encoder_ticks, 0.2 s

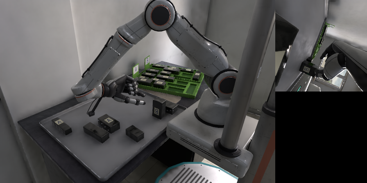R joints -45 41 99 -87 134 29, 375 136 103, -69 -64 -35, 68 -73 -1, 32, tips 21 30 176, 21 103 178, 9 62 105, -14 58 93, -30 56 84. Torso joints 427. Camera -193 732 573, 62 -63 -46, -71 -70 0
1540,2514,3176,1062,3575,2374,32,21,30,176,21,103,178,9,62,105,-14,58,93,-30,56,84,427

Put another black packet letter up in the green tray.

1449,2474,3253,1054,3495,2415,32,21,30,176,21,104,178,9,62,106,-14,58,93,-30,56,85,427
